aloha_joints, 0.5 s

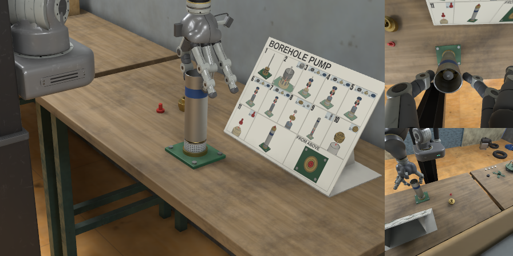R joints -36 31 -74 133 28 55 14, 391 -182 221, 0 0 -100, -12 -99 0, 65, tips 0 -45 176, 30 125 157, 0 43 178, -30 124 158. Torso joints 793. Base. Camera -523 -1358 806, 55 71 -44, 80 -60 2
[-0.630, 0.544, -1.299, 2.313, 0.496, 0.962, 0.243, 0.43, 0.000, -0.045, 0.176, 0.030, 0.125, 0.157, 0.000, 0.043, 0.178, -0.030, 0.124, 0.158, 0.793, 0.000, 0.000, 0.000]

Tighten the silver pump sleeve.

[-0.437, 0.351, -1.029, 2.307, 0.256, 0.823, -0.515, 0.43, 0.000, -0.045, 0.176, 0.030, 0.124, 0.157, 0.000, 0.044, 0.178, -0.030, 0.125, 0.157, 0.794, 0.000, 0.000, 0.000]
